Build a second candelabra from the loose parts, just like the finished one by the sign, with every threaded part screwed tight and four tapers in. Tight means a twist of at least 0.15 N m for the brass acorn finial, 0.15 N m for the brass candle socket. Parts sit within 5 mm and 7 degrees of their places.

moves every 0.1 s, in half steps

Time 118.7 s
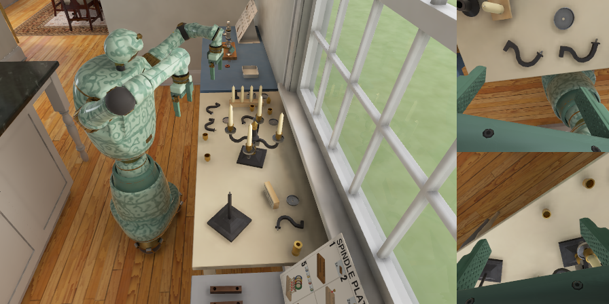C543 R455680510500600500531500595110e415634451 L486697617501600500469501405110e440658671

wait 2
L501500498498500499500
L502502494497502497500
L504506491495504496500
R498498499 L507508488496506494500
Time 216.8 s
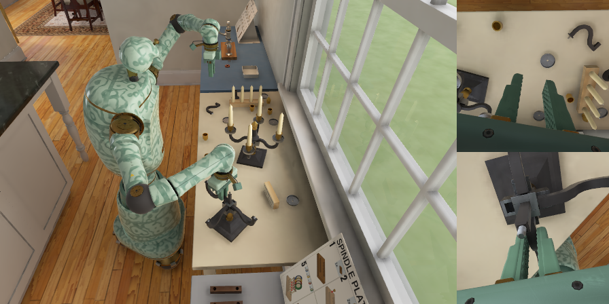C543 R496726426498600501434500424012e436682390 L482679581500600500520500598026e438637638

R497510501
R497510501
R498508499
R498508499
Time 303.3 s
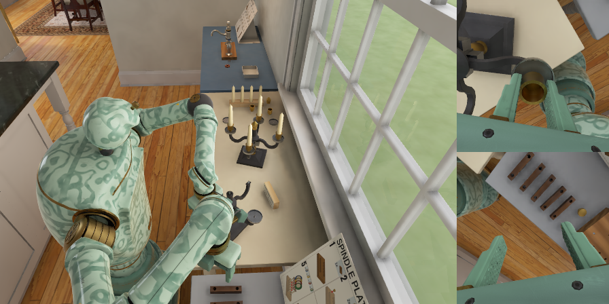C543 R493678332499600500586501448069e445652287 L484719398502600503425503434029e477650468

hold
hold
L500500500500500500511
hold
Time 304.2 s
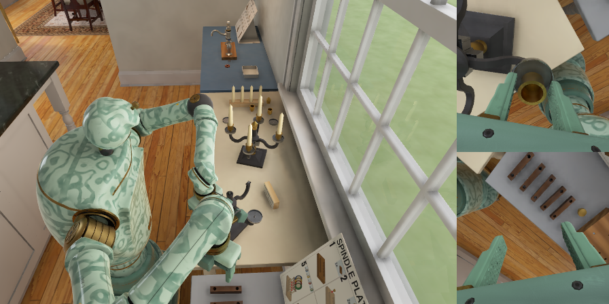C543 R493678331499600500586501448069e445652287 L484719398502600503433504426040e477650468

L499500502496390499500
L499500502499386497500
L500498500499386497500e506512502
L498498499497388497500
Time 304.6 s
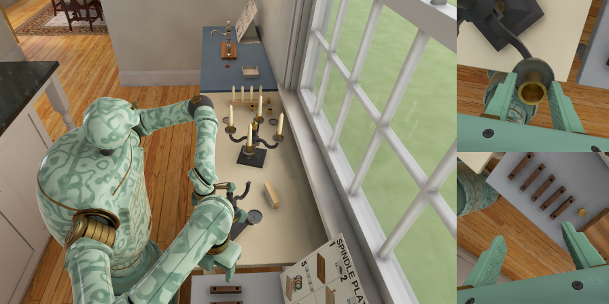C543 R493678331499600500586501448069e446653287 L484719398502600503509503400040e478652469

L499500502497388497500
L499500502497386497500
L498500499496386499500
L498498499497388497500
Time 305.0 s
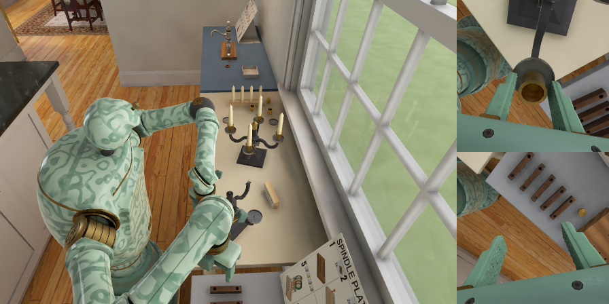C543 R493678331499600500586501448069e446653287 L484719398502600502580500440040e479655469

L500500500499388497500e506520502
L497500501499386497500
L497500501497386497500
L500500500497388497500
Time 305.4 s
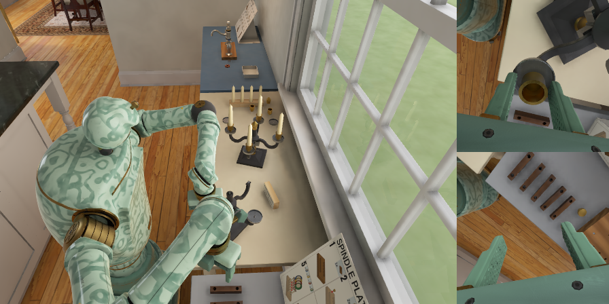C543 R493678331499600500586501448069e445652287 L484719398502600503598497519040e480658470

L500500500497386497500
L498500499497386497500
L497498501497386497500
L499498502499386497500e505526498
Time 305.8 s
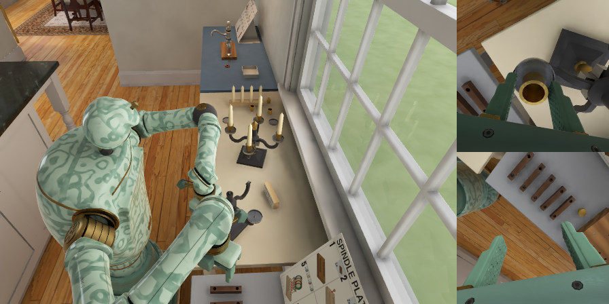C543 R493678331499600500586501448069e445652287 L484719398503600502552497586040e481662470

L500500500499388497500
L498502499497388497500
L498500499497386497500
L499500502499386497500
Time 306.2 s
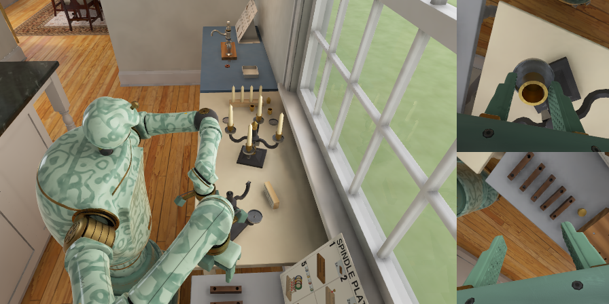C543 R493678331499600500586501448069e445652287 L484719398503600502471499596040e482667470

L498500499499388497500
L498500499497388497500
L497498501497386497500
L499500502499386497500e501534496
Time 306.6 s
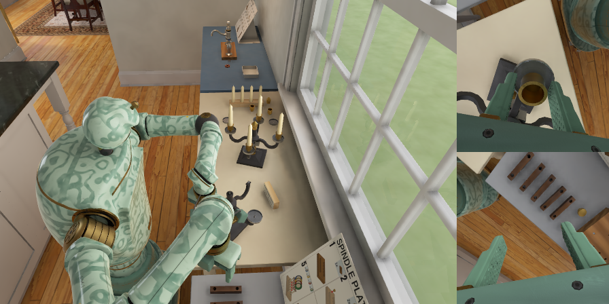C543 R493678331499600500586501448069e445652287 L484719398503600502409501542040e482672470

L500500500499388497500
L500500500497396497500
L497500501498434499500
L497500501500474500500
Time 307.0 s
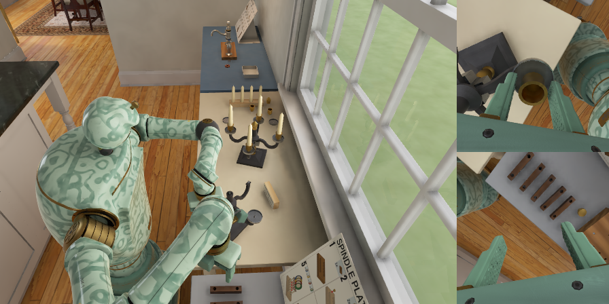C543 R493678331499600500586501448069e445652287 L484719398502600502403503474040e482678469

hold
L500498500500500500460
hold
hold
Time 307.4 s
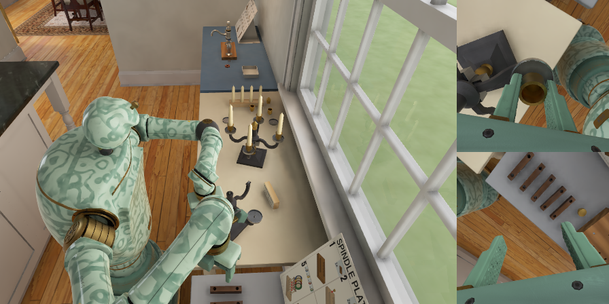C543 R493678331499600500586501448069e445652287 L484719398502600502404503472028e482679469

hold
L498500499500508500500
L498500499500548500500
L500498500501590503500
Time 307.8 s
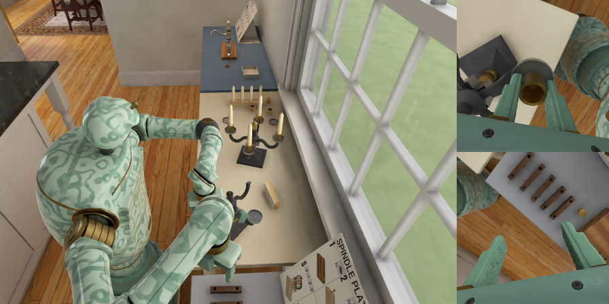C543 R493678332499600500586501448069e445652287 L484719398502600503400503495028e482677469

L499498502501610503500
L500498500501612503500
L498498499501612503500
L498498499504612501500
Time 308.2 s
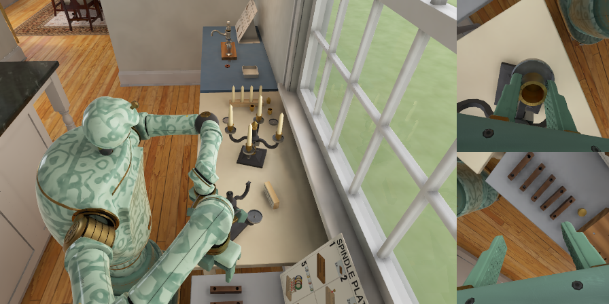C543 R493678332499600500586501448069e445652287 L484719398502600502429500570028e482671470

L498498499502614501500e498480499
L500498500501614503500
L499498502501614503500
L500498500501612503500
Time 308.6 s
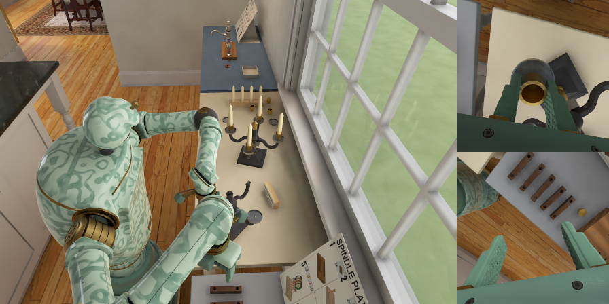C543 R493678331499600500586501448069e445652287 L484719398502600502505498600028e482666470

L498498499502612501500
L498498499502614501500
L498498499501614503500
L498498499501614503500
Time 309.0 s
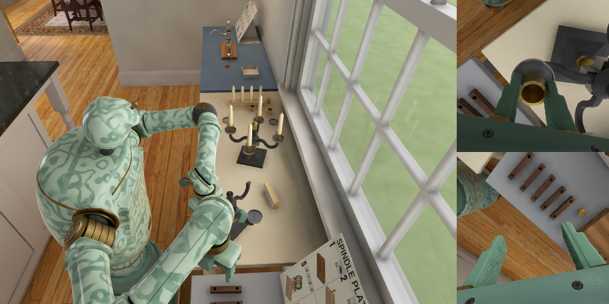C543 R493678332499600500586501448069e445652287 L484719399502600503577496563028e480661470

L498496499501614503500
L498496499501614503500
L499496497501612503500e497490501
L499498497503612503500
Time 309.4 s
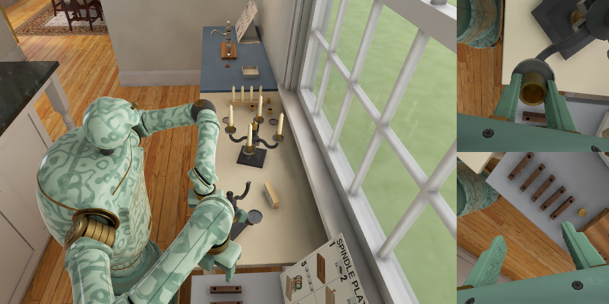C543 R493678332499600500586501448069e445652287 L484719399503600503599498485028e480657470

L498498499503614503500
L498496499501614503500
L498496499501614503500
L498496499501612503500
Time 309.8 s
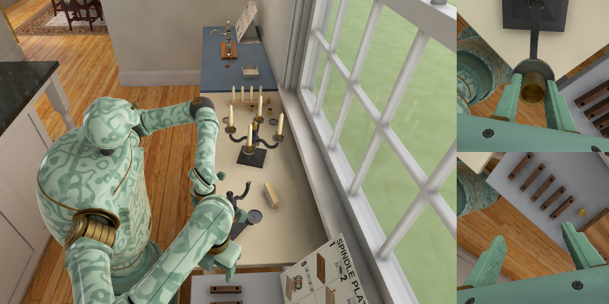C543 R493678332499600500586501448069e445652287 L484719399503600503554501416028e479654469

L498496499503612503500
L498496499503614503500
L498496499501614503500
L498496499501614503500
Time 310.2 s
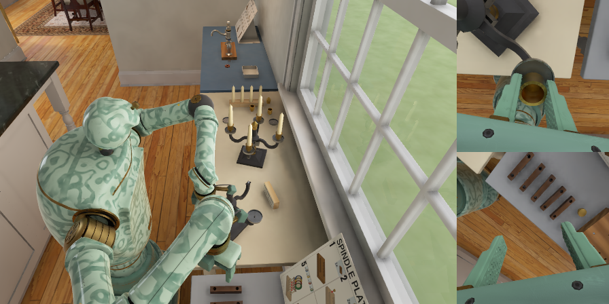C543 R493678332499600500586501448069e445652287 L484719399502600502474503403028e478651469

L498496499503614503500
L498498499504604501500
L498498499502566501500
L498496499500526500500
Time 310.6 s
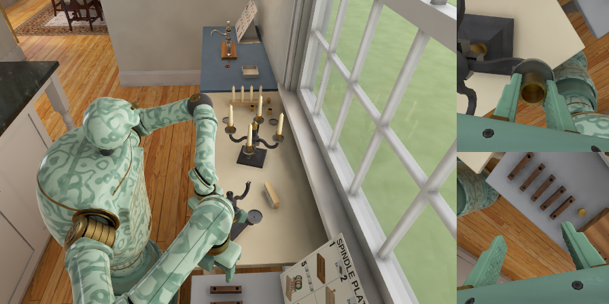C543 R493678331499600500586501448069e445652287 L484719398502600503424503435028e477650468

L498496499
hold
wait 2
L498496499500500500511
hold
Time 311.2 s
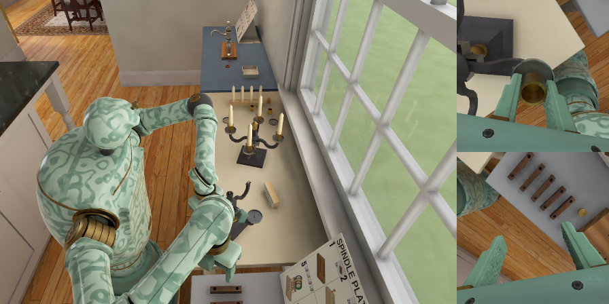C543 R493678332499600500586501448069e445652287 L484719398502600502423503436038e477650468

hold
hold
L499500502500474500500
L497500501498430499500e506514500
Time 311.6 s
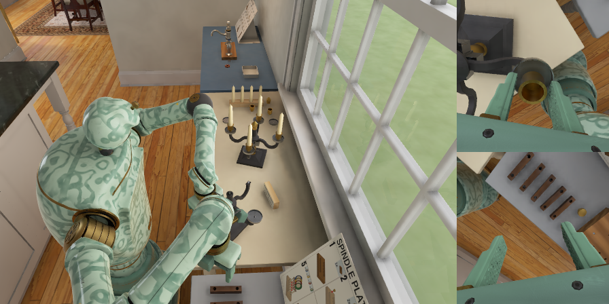C543 R493678331499600500586501448069e445652287 L484719398502600503428503431039e477649468

L498500499497398497500
L499500502497388497500
L499500502499386497500
L500500500498386499500
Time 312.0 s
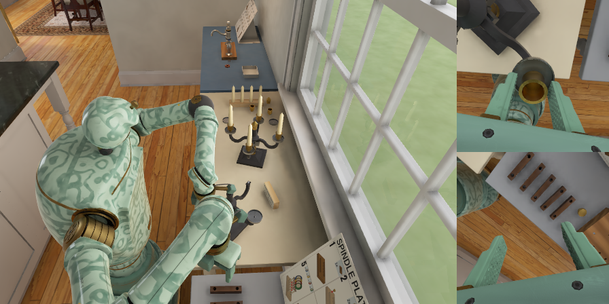C543 R493678332499600500586501448069e445652287 L484719398502600503498503400039e478652469

L500500500497388497500
L500498500497388497500
L497498501497388497500
L497500501497386497500
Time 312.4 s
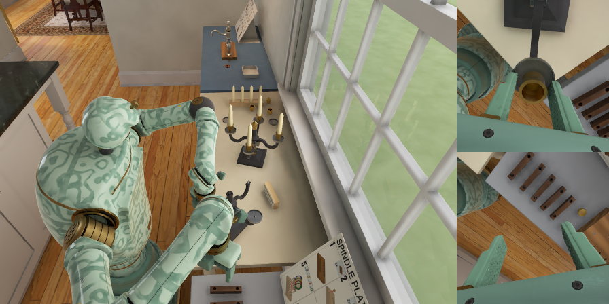C543 R493678331499600500586501448069e445652287 L484719398502600503573500431039e479654469

L500500500497386497500
L500500500496386499500e506518502
L498498499498388499500
L497498501499388497500
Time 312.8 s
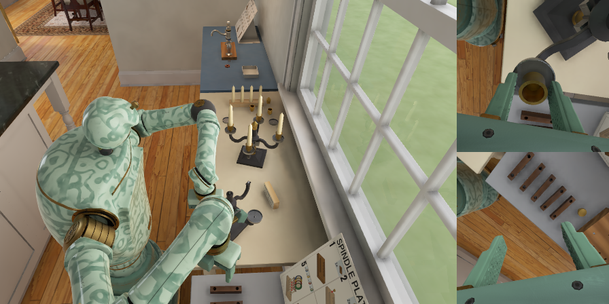C543 R493678332499600500586501448069e445652287 L484719398502600502600498508039e480657470

L499500502500386496500e506522502
L497500501497386497500
L500500500497386497500
L500500500497388497500
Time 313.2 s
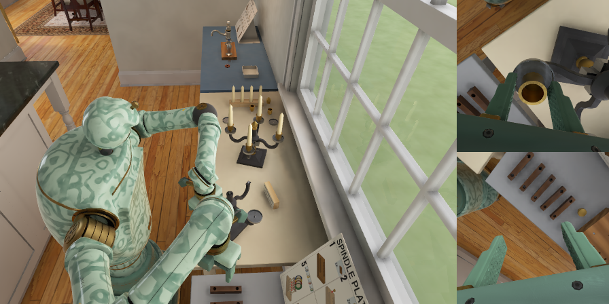C543 R493678332499600500586501448069e445652287 L484719398502600502560497580039e481662470

L498500499499388497500
L497500501499388497500
L498500499497386497500
L498500499497386497500
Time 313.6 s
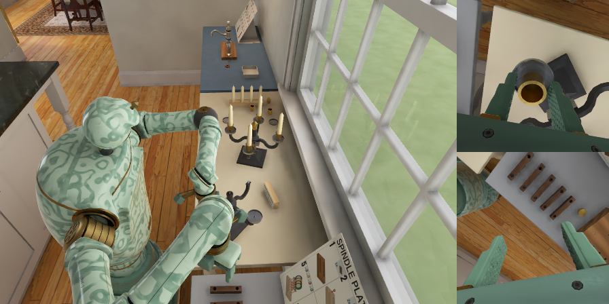C543 R493678331499600500586501448069e445652287 L484719398503600502481498598039e482666470

L499498502499388497500
L499500502499386497500e503532497
L498500499497386497500
L498500499497388497500
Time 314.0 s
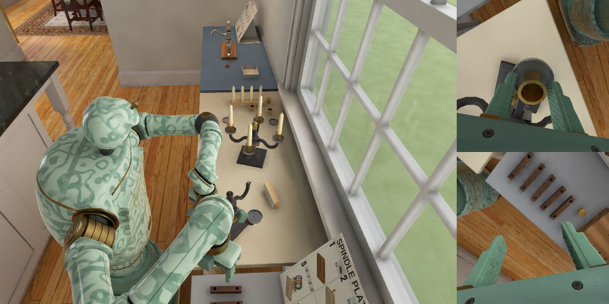C543 R493678331499600500586501448069e445652287 L484719398502600502414501551039e482672470

L500500500499388497500
L497500501499388497500
L497500501499412497500
L500500500498456499500
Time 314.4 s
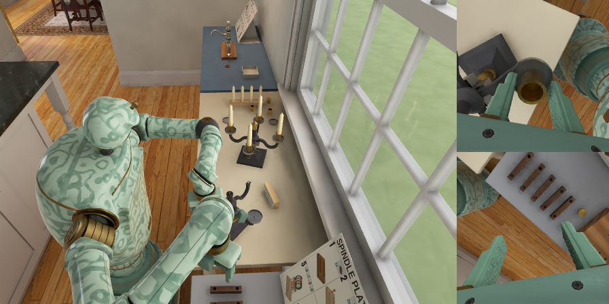C543 R493678331499600500586501448069e445652287 L484719398502600503403503478039e482677469

L500498500
hold
L497500501500500500461
hold
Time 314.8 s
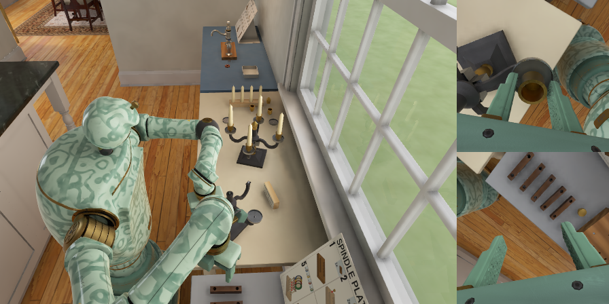C543 R493678331499600500586501448069e445652287 L484719398502600502404503472029e482677469

hold
hold
L500498500500526500500
L500498500501570503500
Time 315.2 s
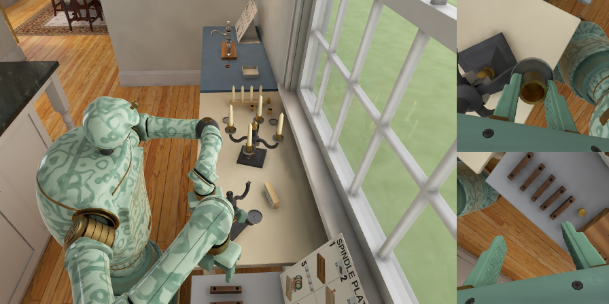C543 R493678331499600500586501448069e445652287 L484719398502600502401503486029e482677469

L500498500501602503500
L498498499502612501500
L498498499504614501500
L498498499504614501500e498478499
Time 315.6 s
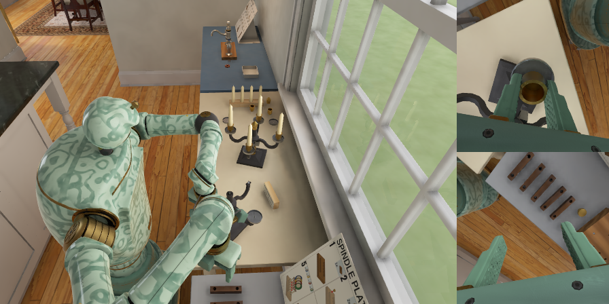C543 R493678332499600500586501448069e445652287 L484719398502600503422500563029e482670470

L498498499501612503500
L500498500501612503500
L500498500501614503500
L500498500502614501500
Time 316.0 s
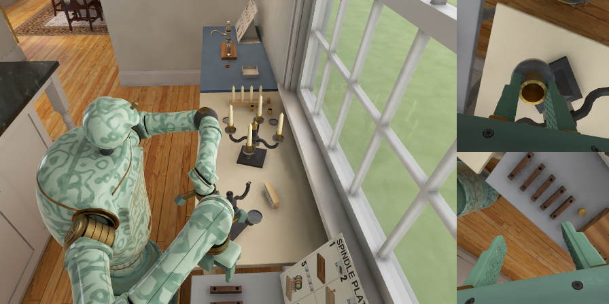C543 R493678332499600500586501448069e445652287 L484719398502600503495498600028e482666470

L500498500502612501500
L498498499501614503500
L498498499501614503500
L498498499501614503500
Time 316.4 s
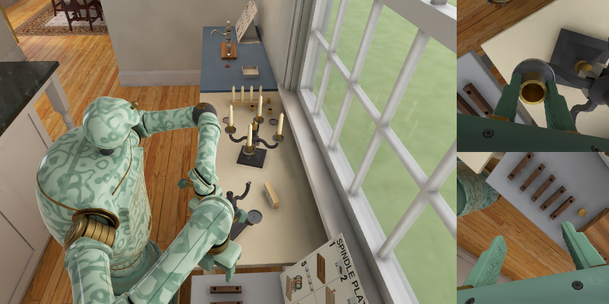C543 R493678332499600500586501448069e445652287 L484719398502600503571497571028e480660470

L500498500501614503500
L500498500501612503500
L498498499501612503500e497490501
L498498499502614501500
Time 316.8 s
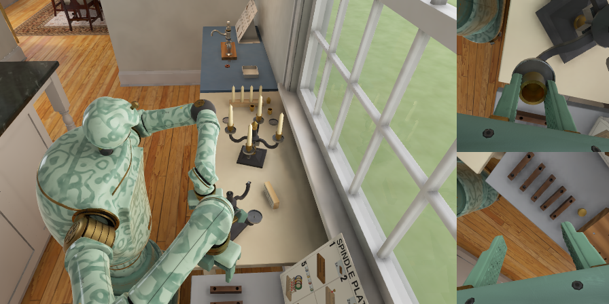C543 R493678332499600500586501448069e445652287 L484719398502600503600498495028e480657469

L498498499501614503500
L500496500501612503500
L500496500501612503500
L498498499503614503500
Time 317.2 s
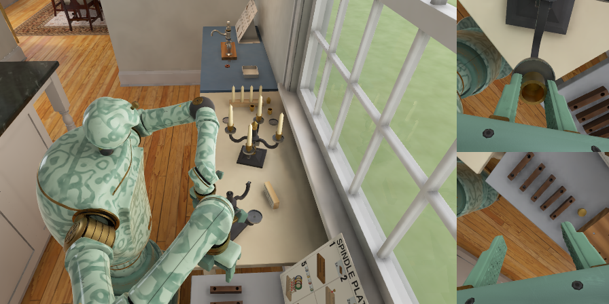C543 R493678332499600500586501448069e445652287 L484719398502600502563500423028e479654469

L498498499504614501500
L498496499502614501500
L500496500501614503500
L498496499503614503500
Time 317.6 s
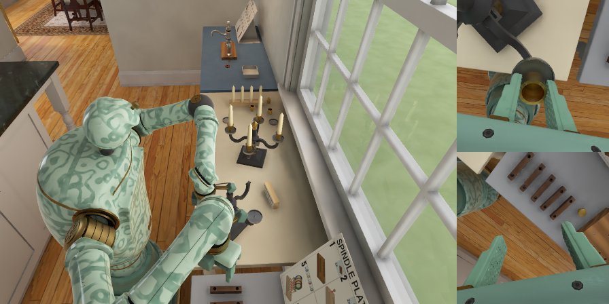C543 R493678332499600500586501448069e445652287 L484719398502600502484502401028e478651469

L498498499504612501500
L498498499502612501500
L498496499502588501500
L498496499500546500500
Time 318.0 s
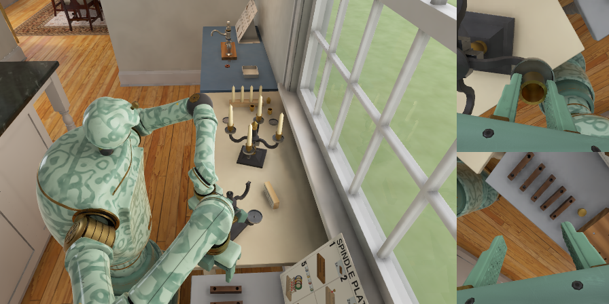C543 R493678332499600500586501448069e445652287 L484719398502600503425503434028e477649468

L498496499500512500500
hold
hold
L498498499500500500511
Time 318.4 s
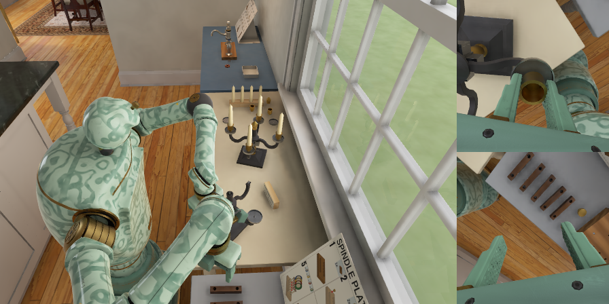C543 R493678332499600500586501448069e445652287 L484719398502600502423503436029e477649468

hold
hold
hold
L499498502500474500500
L499498502498430499500e504510506
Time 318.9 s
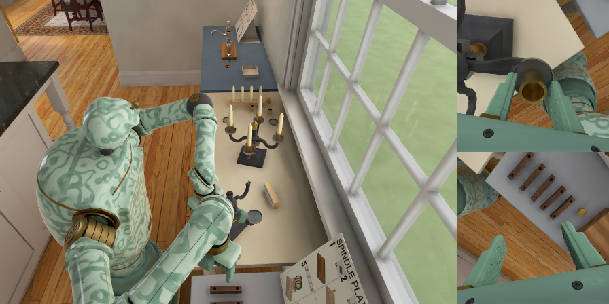C543 R493678331499600500586501448069e445652287 L484719398502600503428503431039e477649468

L498500499497398497500
L500500500497388497500
L499500502499388497500
L497500501498386499500
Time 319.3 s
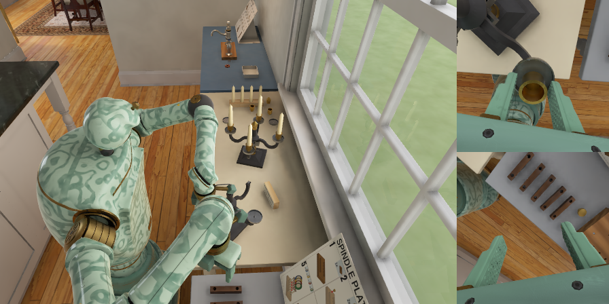C543 R493678331499600500586501448069e446653287 L484719398502600503498503400039e478651469

L498500499497386497500
L500498500497386497500e505516504
L499498502497386497500
L499500502497388497500
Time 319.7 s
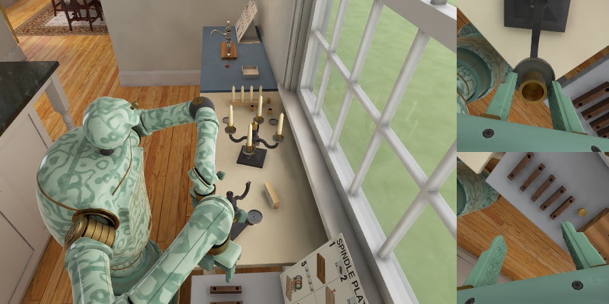C543 R493678331499600500586501448069e445652287 L484719398502600503573500432039e479654469

L498500499497388497500
L498500499496386499500
L500500500497386497500
L499500502499386497500
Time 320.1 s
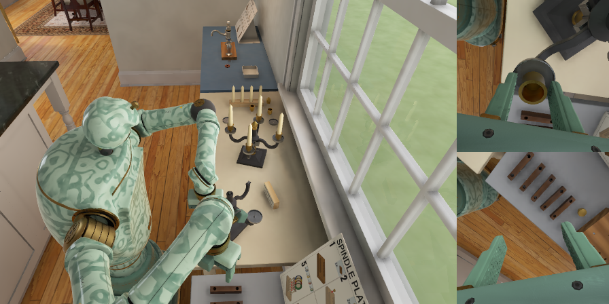C543 R493678331499600500586501448069e445652287 L484719398502600502600497509039e479657470

L497498501499388497500e506522502
L498498499497388497500
L500500500497386497500
L500500500497386497500
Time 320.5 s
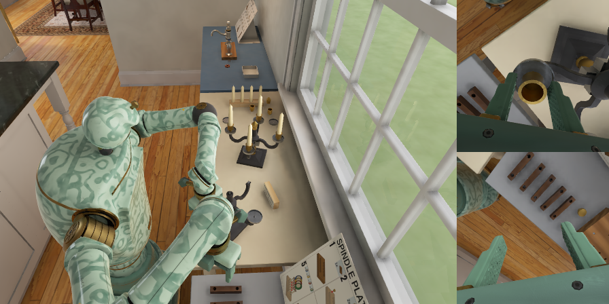C543 R493678332499600500586501448069e445652287 L484719398502600502560497580039e481661470

L500500500499386497500
L497500501499388497500
L497500501497388497500
L497500501497386497500
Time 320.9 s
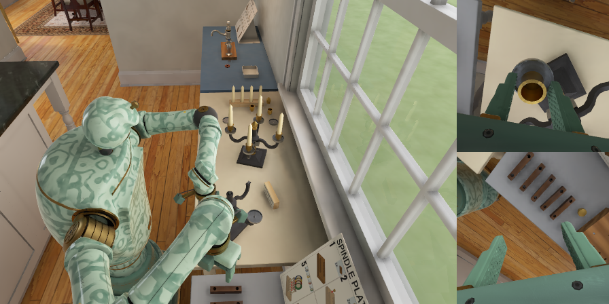C543 R493678331499600500586501448069e445652287 L484719398503600502481498598039e481665470

L498500499498412499500
L500500500500456500500
hold
hold
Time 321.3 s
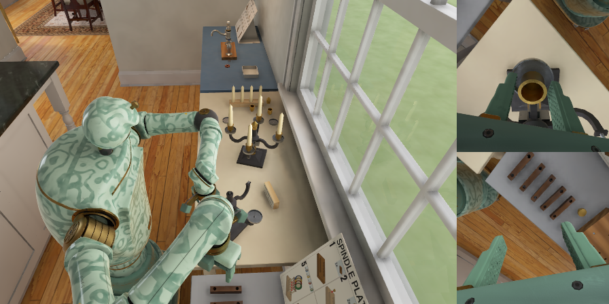C543 R493678331499600500586501448069e445652287 L484719398502600503444499583039e482667470

L498498499500502500461
hold
hold
hold
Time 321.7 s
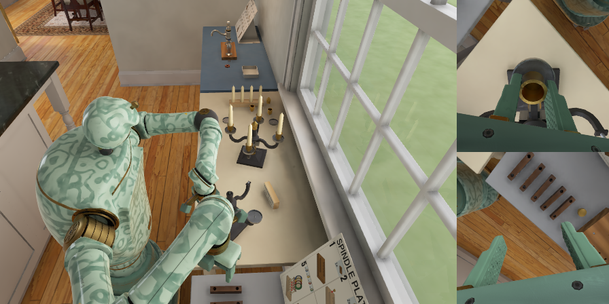C543 R493678331499600500586501448069e445652287 L484719398502600503444499583028e482667470

L498498499500524500500
L498498499502568501500
L497498501501600503500e498484499
L499498502501612503500
